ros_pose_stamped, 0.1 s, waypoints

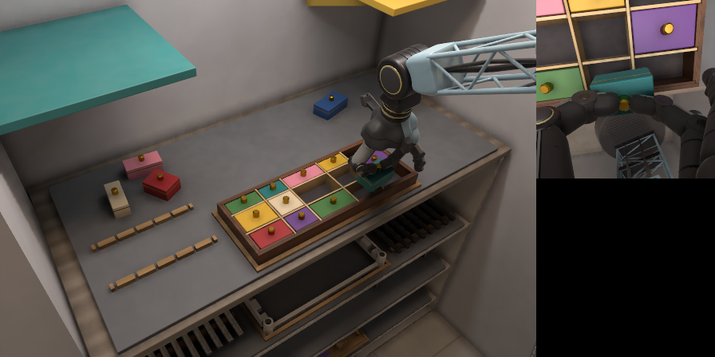R 611 -158 115, 11 -13 -99, -46 -89 7, 8, tips 0 -19 157, 30 97 175, 0 13 160, -30 95 176. Camera 316 611 793, 46 -58 -67, -78 -63 0
pose: {position: {x: 0.6109, y: -0.1584, z: 0.1152}, orientation: {x: 0.969, y: -0.233, z: 0.068, w: 0.053}}
gripper: {position: 0.0084}
thumb: {thumb_x: 0.0000, thumb_y: -0.0186, thumb_z: 0.1568}
index: {index_x: 0.0303, index_y: 0.0974, index_z: 0.1755}
middle: {middle_x: 0.0000, middle_y: 0.0131, middle_z: 0.1595}
ring: {ring_x: -0.0303, ring_y: 0.0948, ring_z: 0.1765}

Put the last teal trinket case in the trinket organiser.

pose: {position: {x: 0.6284, y: -0.1456, z: 0.1066}, orientation: {x: 0.961, y: -0.258, z: 0.079, w: 0.060}}
gripper: {position: 0.0000}
thumb: {thumb_x: 0.0000, thumb_y: -0.0084, thumb_z: 0.1523}
index: {index_x: 0.0303, index_y: 0.0950, index_z: 0.1765}
middle: {middle_x: 0.0000, middle_y: -0.0040, middle_z: 0.1497}
ring: {ring_x: -0.0303, ring_y: 0.0944, ring_z: 0.1767}
